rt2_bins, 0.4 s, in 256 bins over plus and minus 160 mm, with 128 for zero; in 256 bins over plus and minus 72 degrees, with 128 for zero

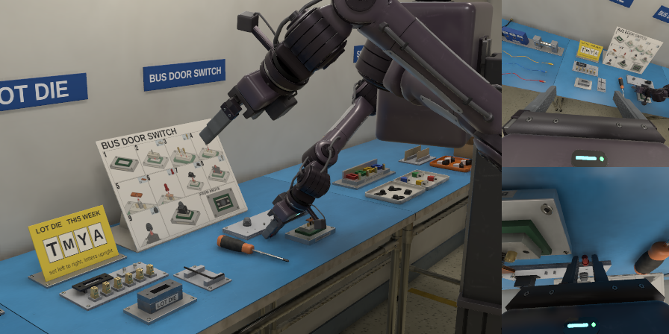R 450 -96 916, 61 -11 -78, 18 98 0, 24. L 255 463 1328, 73 -23 -64, -16 -97 16, 110. Base. Camera -199 1287 1510, 44 -86 -26, -89 -46 0

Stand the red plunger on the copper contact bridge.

0 128 128 128 128 128 128 255 128 128 128 128 128 128 0 128 128 128
